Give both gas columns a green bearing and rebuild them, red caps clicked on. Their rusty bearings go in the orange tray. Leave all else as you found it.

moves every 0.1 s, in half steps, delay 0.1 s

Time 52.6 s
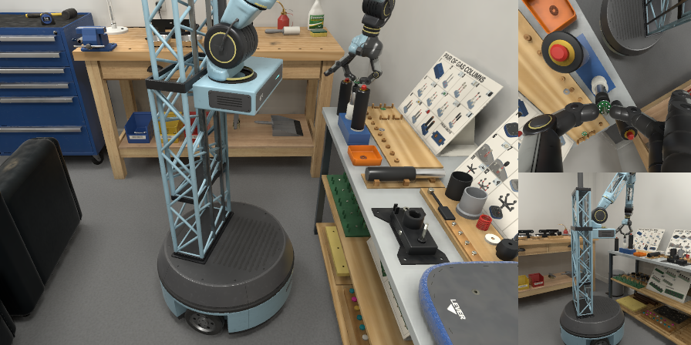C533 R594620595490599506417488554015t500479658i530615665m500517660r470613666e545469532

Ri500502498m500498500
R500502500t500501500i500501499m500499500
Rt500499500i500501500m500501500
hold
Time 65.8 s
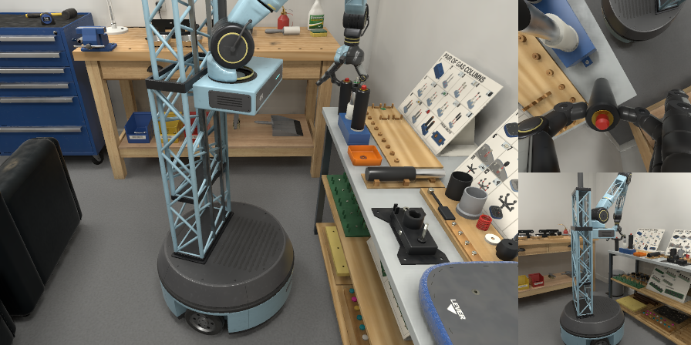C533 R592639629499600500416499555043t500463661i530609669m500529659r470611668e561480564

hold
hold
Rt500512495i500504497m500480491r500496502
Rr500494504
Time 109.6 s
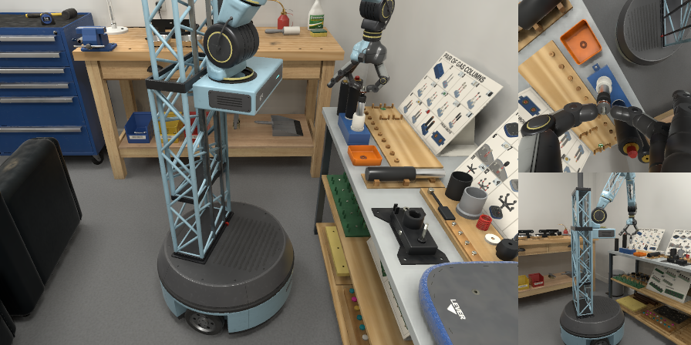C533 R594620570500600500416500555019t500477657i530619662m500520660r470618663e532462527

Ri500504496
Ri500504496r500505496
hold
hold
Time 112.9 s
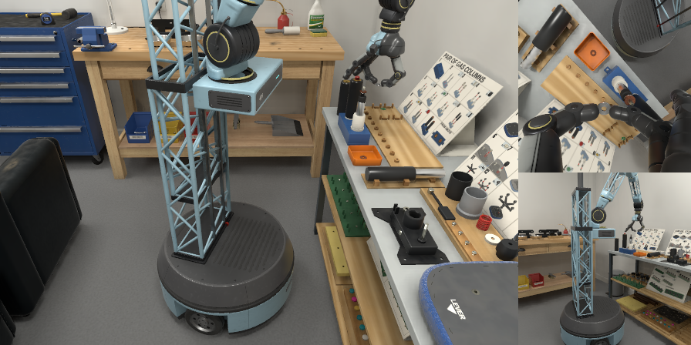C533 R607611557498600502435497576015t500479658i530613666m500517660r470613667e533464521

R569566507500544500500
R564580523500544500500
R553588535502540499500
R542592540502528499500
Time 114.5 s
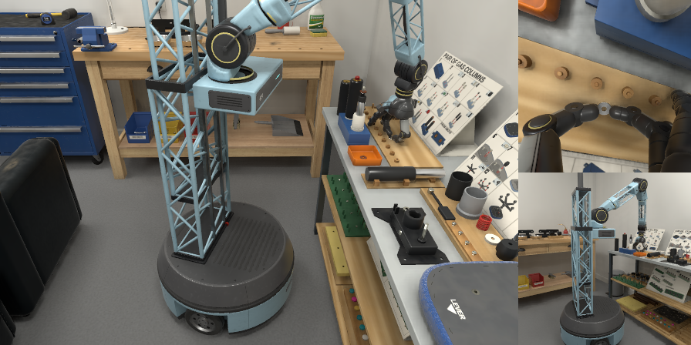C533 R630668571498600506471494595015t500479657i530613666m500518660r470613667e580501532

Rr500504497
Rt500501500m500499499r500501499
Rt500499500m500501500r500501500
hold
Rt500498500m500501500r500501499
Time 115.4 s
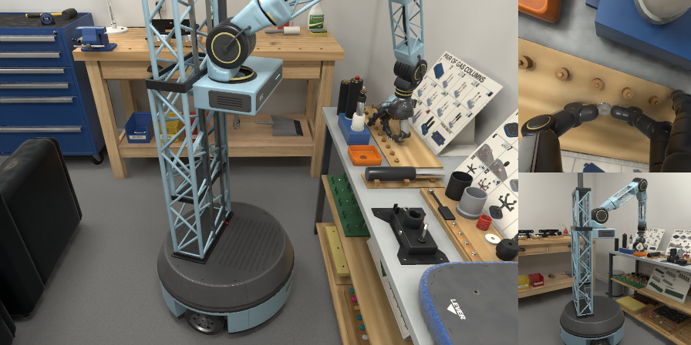C533 R629666570498600505471494595021t500477657i530613666m500521660r470612668e578499532

R494416487499500498500i500508494r500510492
R488402479i500508494r500507495
R483402472498500501500i500506495r500505496
R477402467498496501500i500504497r500505495
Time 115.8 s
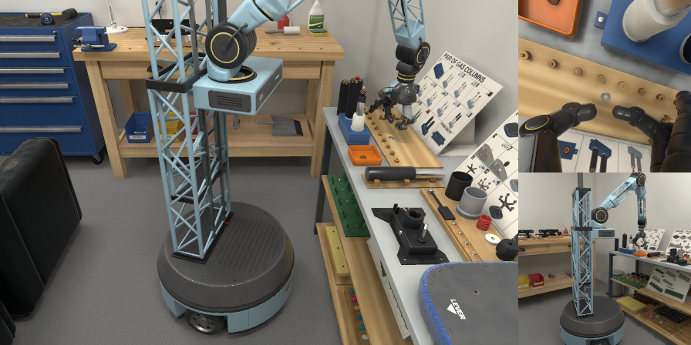C533 R628651568499600505471495595024t500475658i530621660m500522660r470618663e569489530

R471404464498488501500r500505496
R463406460498478501500r500503497
R457410462497468500500r500505496
R448414470497460500500
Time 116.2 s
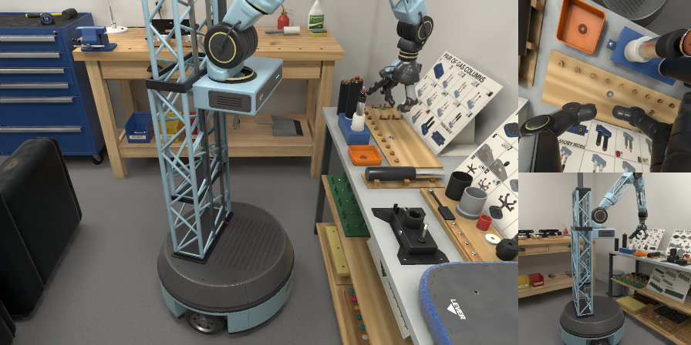C533 R621628559500600503460497591024t500476658i530625657m500522660r470621660e548472523

R438420480497456502500r500503497
R433434497497458502500
R433450515498462501500
R433470538498466501500
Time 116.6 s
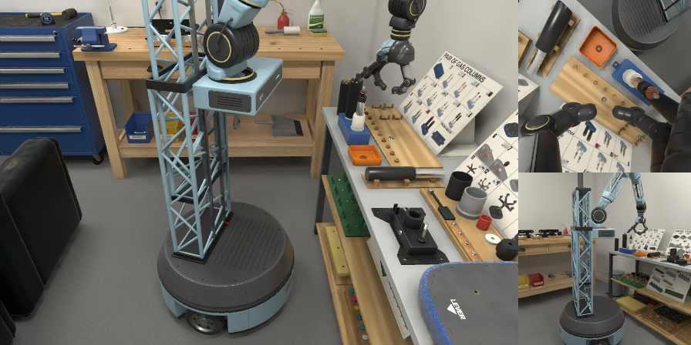C533 R608612556500600501434500575024t500476658i530625657m500522660r470625657e530462523

R437488555500468500500
R450510560500472500500
R464524554501478502500
R480536533500486503500
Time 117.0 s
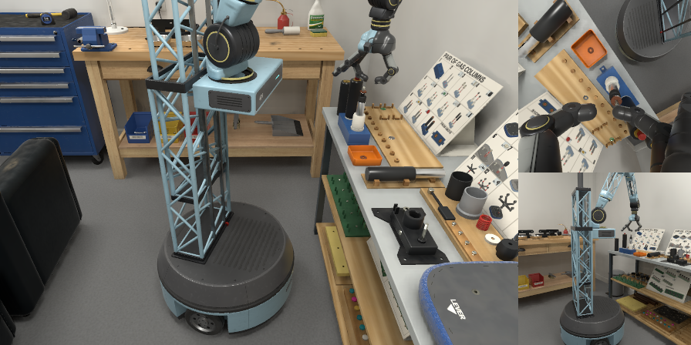C533 R597610565501600500420501560024t500476658i530625657m500522660r470625657e525459527

R493540513
R498538501
R500532500
R500518500
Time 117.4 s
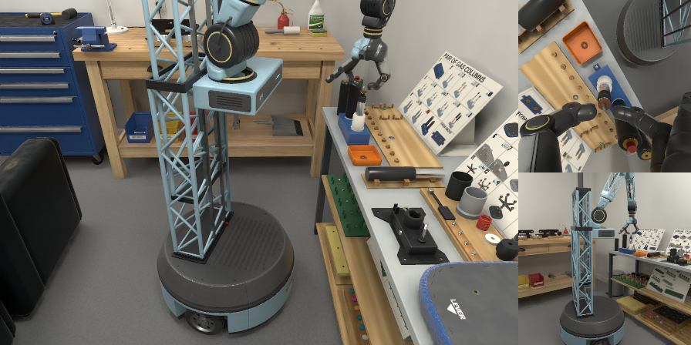C533 R594619570499600499417500555024t500476658i530625657m500522660r470625657e533463527

R500506500502498499500
hold
R499498498500500500500
hold
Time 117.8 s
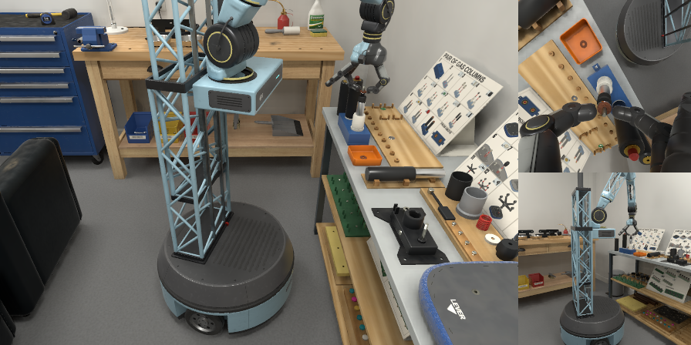C533 R594621569500600500416500554024t500476658i530625657m500522660r470625657e533463527

Rt500502500m500498500
R500500500t500505500m500495500
Rm500495500
Rt500504500m500495500
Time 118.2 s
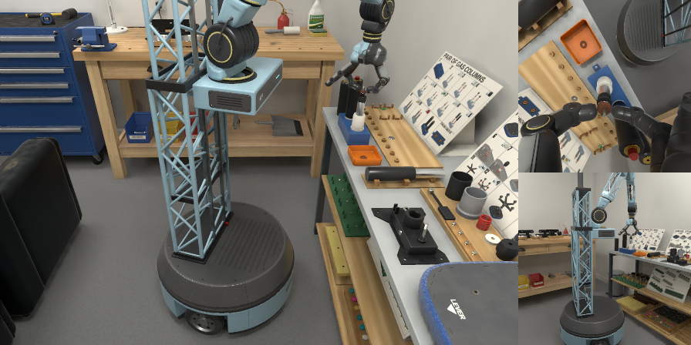C533 R594621570500600500416500555020t500477658i530625657m500521660r470625657e533463527

Rt500503500m500496500
Rt500499499i500499501m500497498r500498502
Ri500497503r500494505
Rt500500499i500496504r500493506
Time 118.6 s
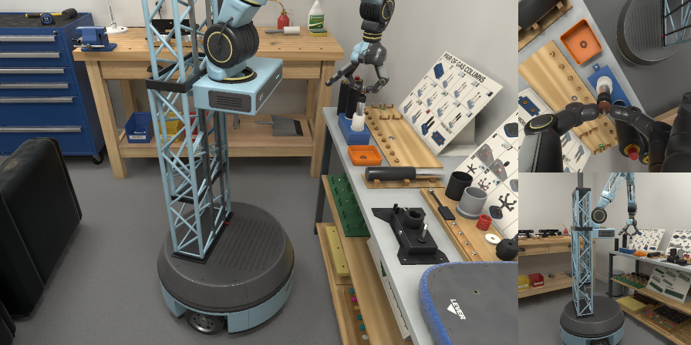C533 R594620570500600500416500555015t500479658i530624658m500517660r470624657e533463527

Rt500502499i500496504m500498499r500493505
Ri500496503m500498500r500494505
hold
R500494500i500498501r500497502
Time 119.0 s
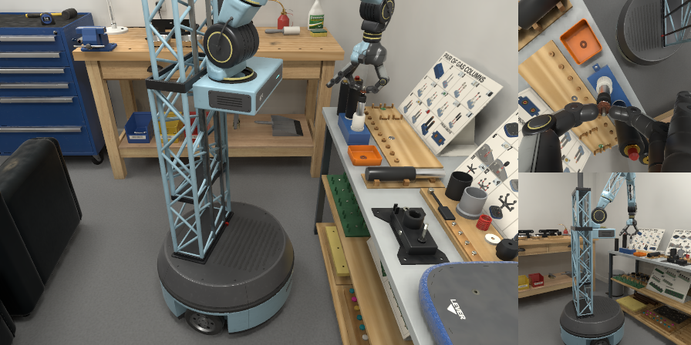C533 R594621570500600500416500555015t500479658i530618662m500517660r470616664e533463527

R500488500i500496503
R500484500
R500484500
R500488500
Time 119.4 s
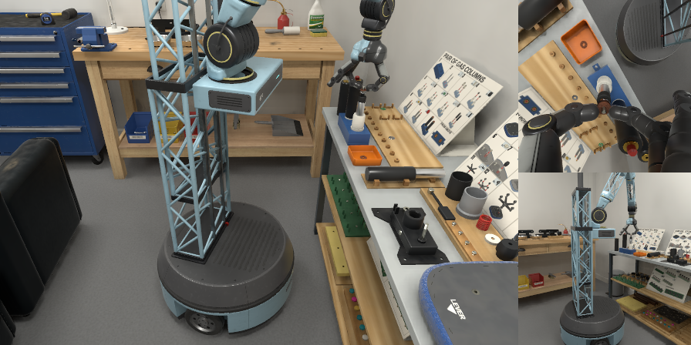C533 R594618570500600500416500555015t500479658i530615665m500517660r470613666e532462527

hold
Ri500499501
hold
R500498500
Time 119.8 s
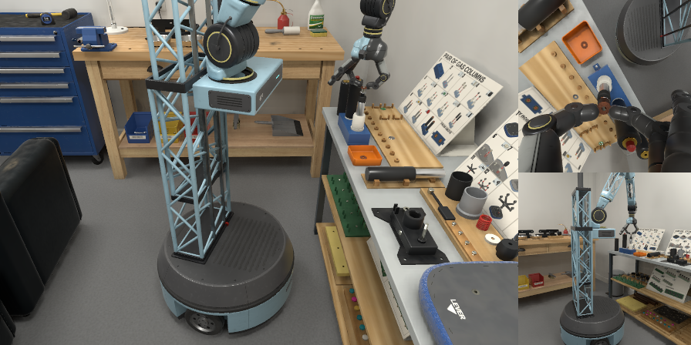C533 R594617570500600500416500555015t500479658i530614666m500517660r470613666e530461527

R500488500i500500499
R500478497
R499478486i500500499
R498490471500502500500
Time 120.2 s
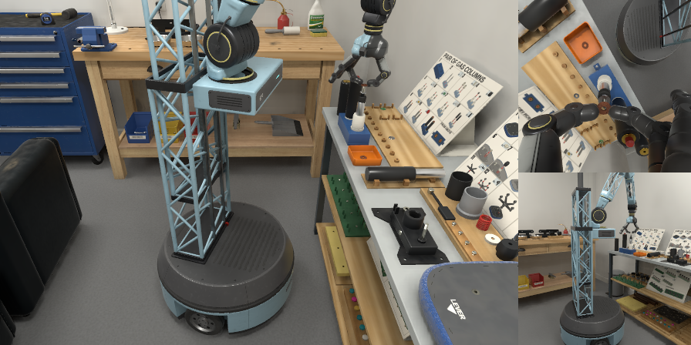C533 R594614569500600500416500555015t500479658i530613666m500517660r470613666e527460527

R498516453500504500500
R499542437500506500500
R498564430500508500500
R497576431500510500500
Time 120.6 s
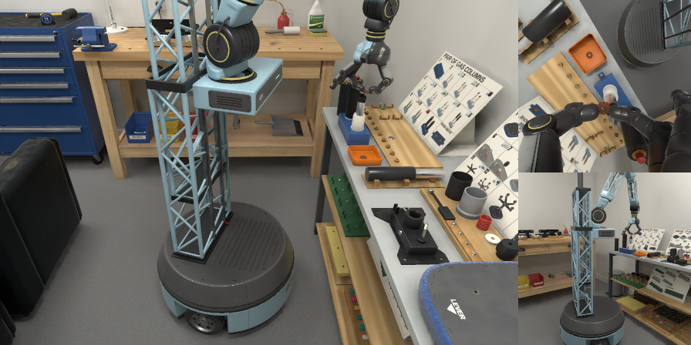C533 R594621557500600500419500558015t500479658i530613665m500517660r470613666e530462522

R496584437500510500500
R498586440499510498500
R498588443499510498500
R496590447499510498500
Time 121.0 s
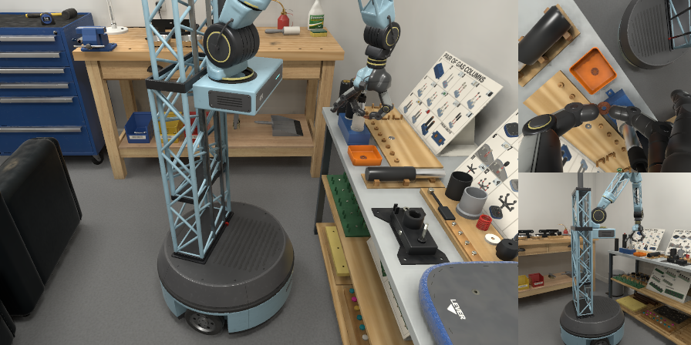C533 R594639544500600501423499564015t500479658i530613665m500517660r470613666e542471515

R497590451499508498500
R498584458497506500500
R498564471497504500500
R500540484499504498500
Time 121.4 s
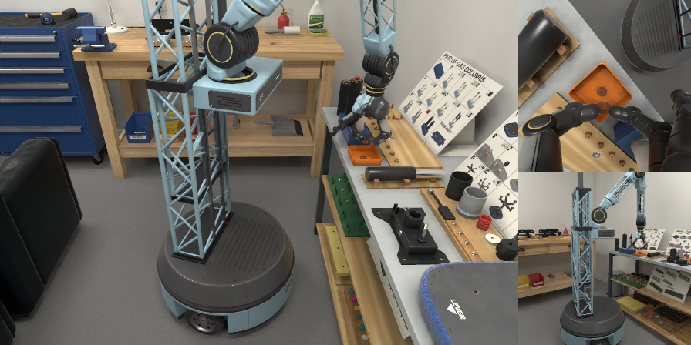C533 R593657535499600500426499568015t500479658i530613665m500517660r470613666e555481514

R499518493
hold
R500500500
hold
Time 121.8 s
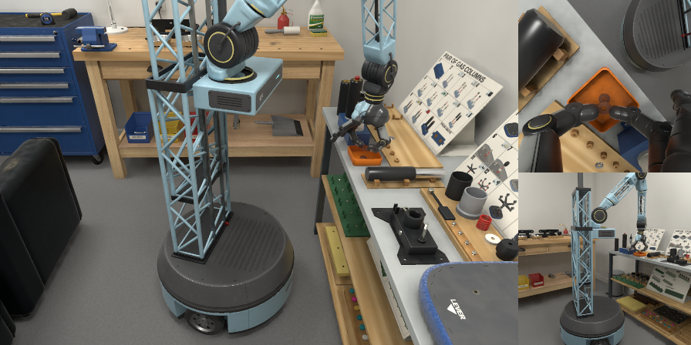C533 R593659534500600500427500569015t500479658i530613665m500517660r470613666e557482515

hold
hold
R500514500
R500530500
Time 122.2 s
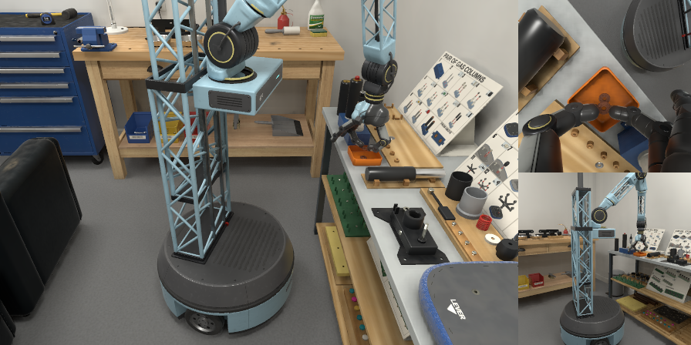C533 R594660534500600500427500569015t500479658i530613665m500517660r470613666e558482515

R500536500
R500532500
R497520500
hold
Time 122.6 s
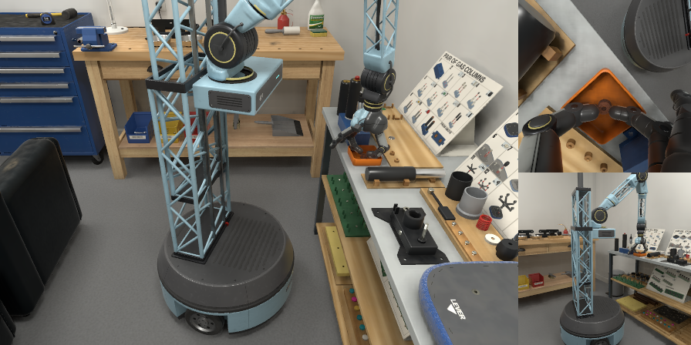C533 R594667534500600500427500569015t500479658i530613665m500517660r470613666e563486518

hold
hold
hold
hold
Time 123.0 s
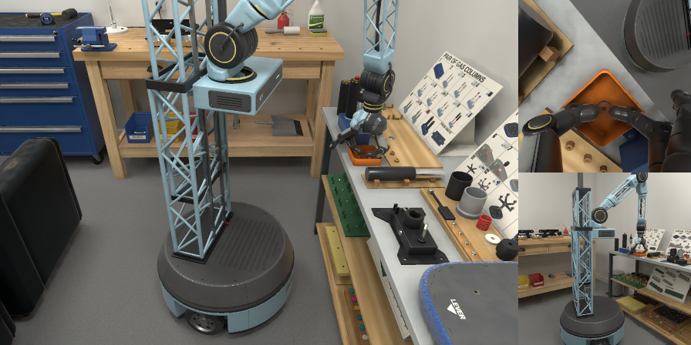C533 R593667534500600500427500569015t500479658i530613665m500517660r470613666e564487519

R500500500i500500501m500498499
Rt500501500i500500501m500499500
Rt500499500i500499500m500501500
R500500500i500499500
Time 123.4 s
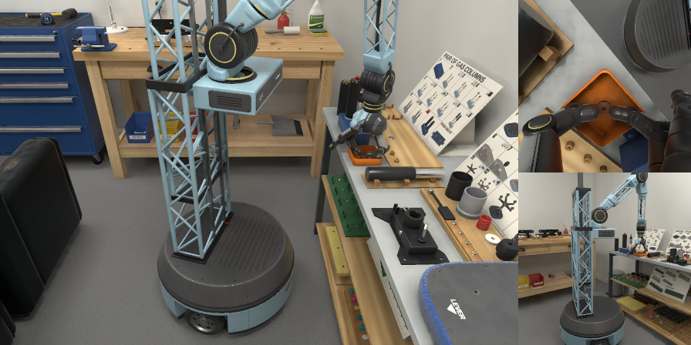C533 R593667534500600500427500569015t500479658i530613666m500517660r470613666e564487519

Rt500498500m500502500
R500498500t500499500i500506496m500503500r500505497
R500484500i500508494m500502500r500508494
R500466500501498502500i500509494r500508494
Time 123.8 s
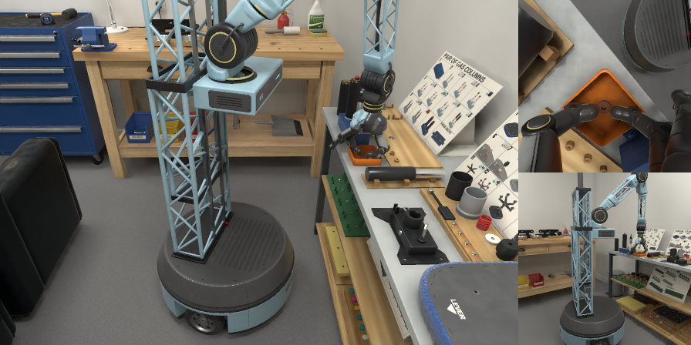C533 R593667534500600500427500569018t500478658i530615664m500519660r470617664e564487519

R500436500i500507495r500506495
R502412503501500502500i500504497
R504396512i500502498r500502498e413440480
R509392518e415444493
